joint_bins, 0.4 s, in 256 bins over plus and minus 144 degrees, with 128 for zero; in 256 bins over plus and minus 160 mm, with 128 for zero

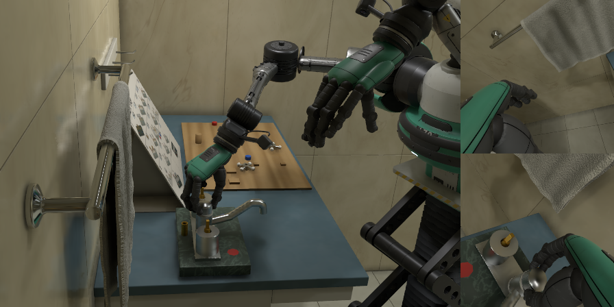R joints 101 44 -100 94 61 -55 54, 619 -142 102, 0 0 -100, 99 14 0, 26, tips 14 26 124, 23 67 125, 6 69 125, -10 40 58, -21 40 52. L joints 99 40 -45 93 62 -108 37, 560 206 402, 0 0 -100, -100 0 0, 96, tips 15 12 123, 21 -106 124, 4 -106 125, -13 -107 122, -28 -104 102. Torso joints 213. Base. Camera 1053 780 669, -43 -81 -39, -89 45 5

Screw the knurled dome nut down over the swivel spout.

127 117 129 121 124 103 164 30 128 128 128 128 128 128 128 128 128 128 128 128 128 128 128 128 128 128 128 128 128 128 255 128 128 128 128 128 128 128 128 128 128 128 128 128 128 128 128 128 128 128
